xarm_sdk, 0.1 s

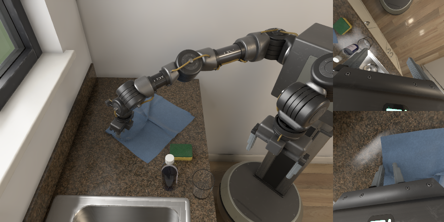R 665 -562 39, 9 -24 -97, -94 -34 0, 24. L 528 -4 308, 0 0 -100, 0 100 0, 110. Camera 974 50 850, -49 -50 -72, -72 69 1
right.set_servo_cartesian([665.4, -562.1, 39.3, 179.8, -14.9, -69.9])
right.set_gripper_position(187)
left.set_servo_cartesian([528.2, -3.6, 307.6, 180.0, 0.0, 180.0])
left.set_gripper_position(850)

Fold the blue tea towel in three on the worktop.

right.set_servo_cartesian([637.1, -579.5, 59.1, 180.0, -13.1, -72.0])
left.set_servo_cartesian([527.7, -3.3, 307.8, 180.0, 0.0, 180.0])
